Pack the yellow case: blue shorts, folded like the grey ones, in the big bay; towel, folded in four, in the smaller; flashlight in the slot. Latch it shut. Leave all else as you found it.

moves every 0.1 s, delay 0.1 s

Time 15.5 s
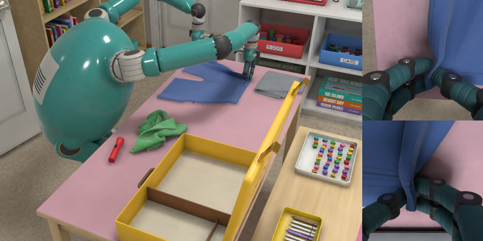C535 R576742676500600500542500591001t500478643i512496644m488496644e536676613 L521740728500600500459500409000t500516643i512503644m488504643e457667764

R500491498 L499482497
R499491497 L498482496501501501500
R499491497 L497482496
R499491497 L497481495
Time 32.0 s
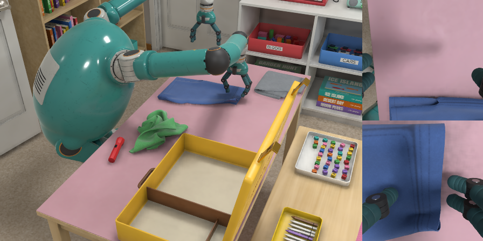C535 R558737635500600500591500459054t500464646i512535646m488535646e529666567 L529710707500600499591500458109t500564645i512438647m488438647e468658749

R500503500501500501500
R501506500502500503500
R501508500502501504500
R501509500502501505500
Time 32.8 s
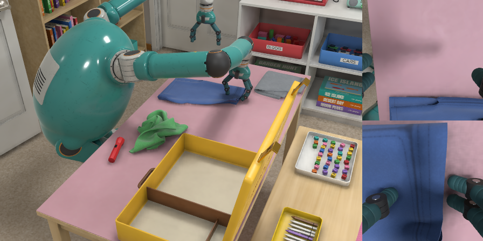C535 R558741635492600504590509458054t500464646i512535646m488535646e530668567 L529710707500600499591499458109t500564645i512438647m488438647e468658749

hold
R499504500m500501501
Ri500501501
hold
R500504500m500501501
Ri500501501
hold
Rm500502501
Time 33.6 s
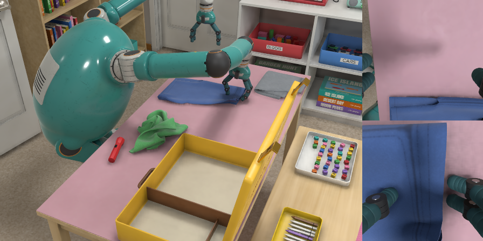C535 R558741635492600504590509458054t500464646i512534646m488534646e530668567 L529710707500600499591499458109t500564645i512438647m488438647e468658749

hold
R499504500500500500500
R499504500500499499500
R500503500499499498500m500502501
R500503500
R500504500499500499500i500502501m500503501
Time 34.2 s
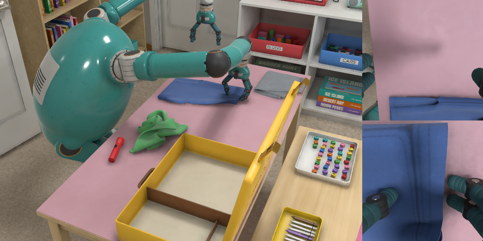C535 R558741635494600503591506459054t500464646i512535647m488534647e530668567 L529710707500600499591499458109t500564645i512438647m488438647e468658749

hold
hold
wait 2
Rt500505500i500495500m500495500
R500504500499500499500
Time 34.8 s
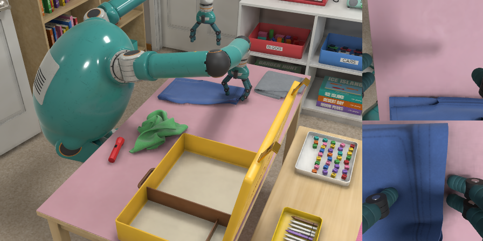C535 R558741635496600502591505458054t500464646i512535647m488534647e530668567 L529710707500600499591499458109t500564645i512438647m488438647e468658749

R500504500499500498500t500505500i500494500m500495500
R499503500499499498500t500506500i500494500m500494500
R500503499499500498500t500501500i500494500m500494500
R501504499i500494500m500494500
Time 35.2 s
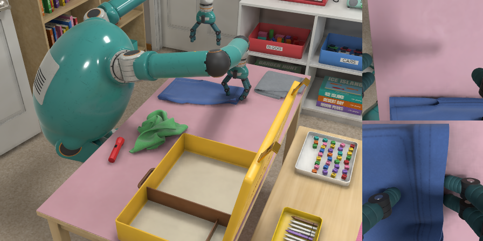C535 R558741636498600502591503459045t500467646i512529647m488529647e530668567 L529710707500600499591499458109t500564645i512438647m488438647e468658749

Ri500494500m500494500
Ri500494500m500494500
Ri500494500m500494500
Ri500494500m500494500
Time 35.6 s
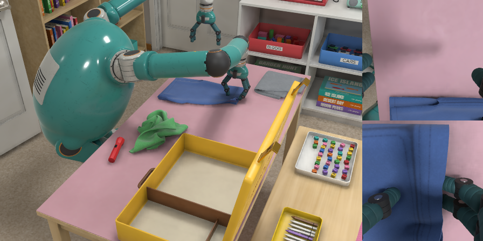C535 R558741636498600501591502459039t500467646i512522647m488522647e530668567 L529710707500600499591499458109t500564645i512438647m488438647e468658749

R500505499i500494500m500494500
Ri500494500m500494500
R501504499i500494499m500494499
Ri500493499m500493499
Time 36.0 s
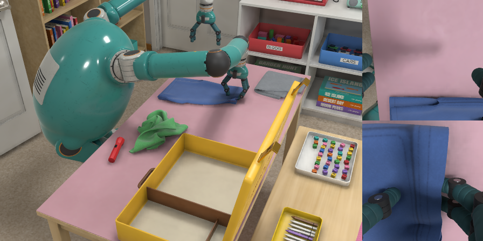C535 R558741636498600502591502459032t500467645i512515647m488515647e530668567 L529710707500600499591499458109t500564645i512438647m488438647e468658749

Ri500494499m500494499
Rt500501500i500494500m500495500
R500505499i500495500m500495500
Ri500495500m500495500
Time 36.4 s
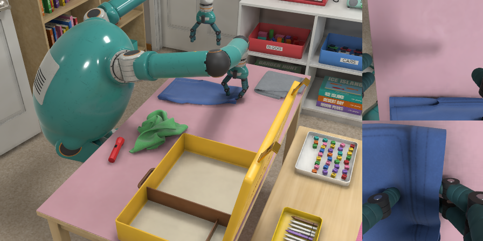C535 R558741636498600501591502459027t500466645i512510647m488510647e530668567 L529710707500600499591499458109t500564645i512438647m488438647e468658749

Rt500500501i500494499m500494499
Ri500494499m500494499
Ri500494500m500494500
Rt500501500i500499500m500499500
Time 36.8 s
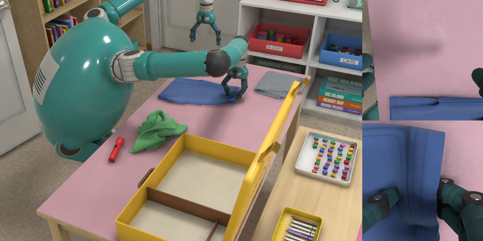C535 R558741636498600502591502459022t500466646i512504647m488505647e530668567 L529710707500600499591499458109t500564645i512438647m488438647e468658749

Rt500515496i500490495m500490495
Rt500529490i500481488m500481488
Rt500538484i500475484m500475484
R501503499t500530487i500480488m500480488
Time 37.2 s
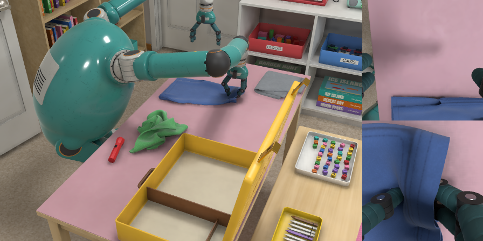C535 R558742636498600501591502459005t500475643i512496643m488497643e530668567 L529710707500600499591499458109t500564645i512438647m488438647e468658749

hold
Rt500529487
Ri500480488m500480488
Ri500480487
hold
R500502499i500480487
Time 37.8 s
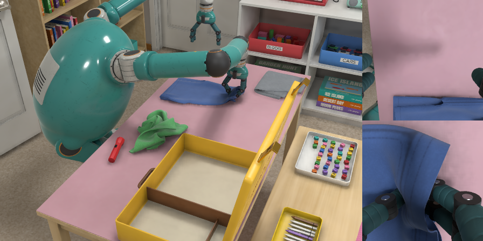C535 R558742636499600501591502459002t500476643i512495643m488495643e530668567 L529710707500600499591499458109t500564645i512438647m488438647e468658749

R500497499
R499491500499500499500
R497486501499500499500t500530486m500480487
R496483502499500499500
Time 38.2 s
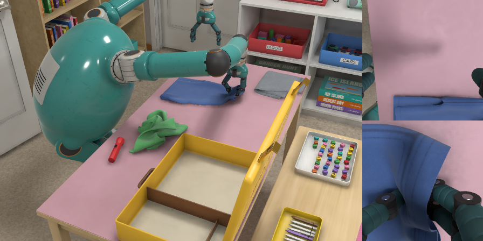C535 R557739636499600500591501459002t500477643i512495644m488495644e530667567 L529710707500600499591499458109t500564645i512438647m488438647e468658749

R495482502498500499500
R493482503498500498500i500479487
R491481505499500497500
R489481505499501497500
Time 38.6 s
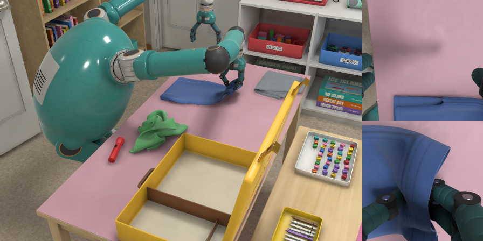C535 R555732637502600498591498459001t500477643i512496644m488495644e529665567 L529710707500600499591499458109t500564645i512438647m488438647e468658749

R486482506498500497500
R485484507498500497500i500479486
R484485508498500497500
R483486508498500497500
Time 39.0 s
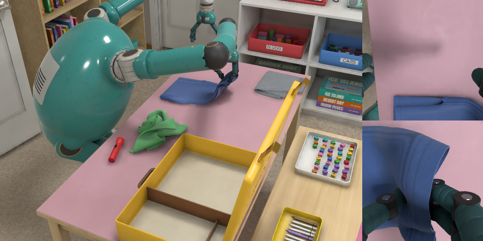C535 R548723640507600496590491458001t500477643i512496644m488495644e529661568 L529710707500600499591499458109t500564645i512438647m488438647e468658749

R482487509498500497500e499488508
R482489509498500496500
R482491509498500496500
R482493508499500497500
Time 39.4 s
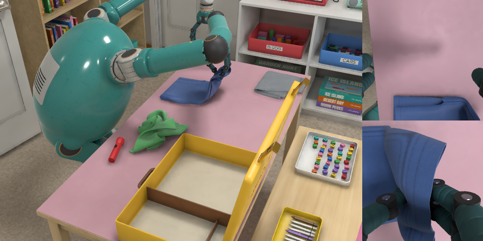C535 R541718643514599493590485459001t500477643i512496644m488496644e528656572 L529710707500600499591499458109t500564645i512438647m488438647e468658749

R483494508499500498500
R484495507499500498500
R485496507499500498500
R487497506499500498500
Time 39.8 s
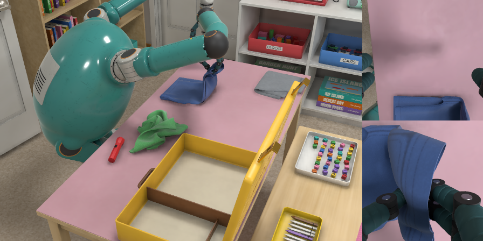C535 R534716646517598492589481459001t500477643i512496644m488496644e529655575 L529710707500600499591499458109t500564645i512438647m488438647e468658749

R492499503
hold
R500500500500500500500m500479486
hold
hold
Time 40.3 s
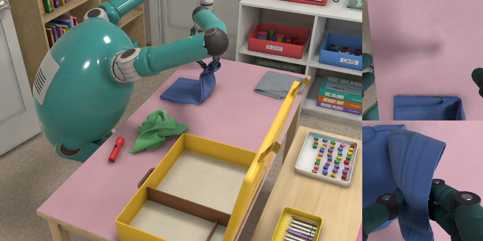C535 R532716647518598491589479459001t500478643i512496644m488496644e529654578 L529710707500600499591499458109t500564645i512438647m488438647e468658749

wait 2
R495500502499500499500
R490500505499500497500
R487500507499500496500
R486500507499500497500
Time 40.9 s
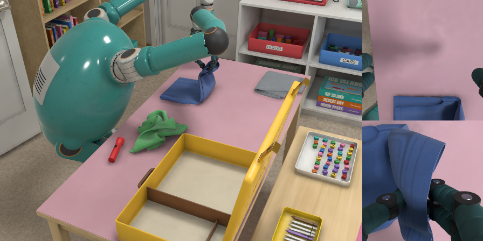C535 R529716648521597490588477459001t500478643i512496644m488496644e529652581 L529710707500600499591499458109t500564645i512438647m488438647e468658749

R484501507499500497500
R483502508498500496500
R483503509498500495500
R483504509498500495500t500529486
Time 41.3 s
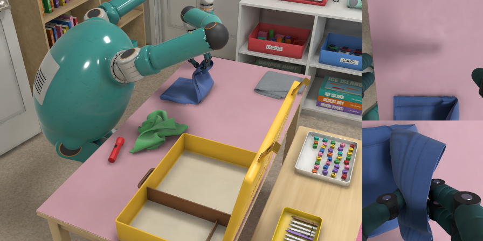C535 R522717651527596488587471460001t500478643i512496645m488496644e530650589 L529710707500600499591499458109t500564645i512438647m488438647e468658749

R483507508497500494500
R483509508497500494500e498493530
R483511508497500494500
R484512508497500494500
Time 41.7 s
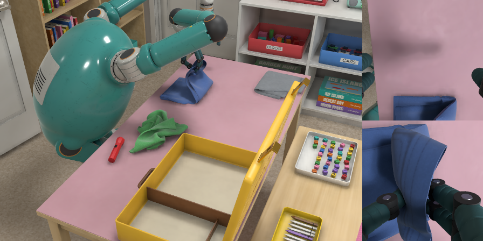C535 R516719654534593484584463461001t500478643i512496645m488496644e530649598 L529710707500600499591499458109t500564645i512438647m488438647e468658749

R486514507497500494500
R487514506498500494500
R488515506498500495500
R489515505498500495500
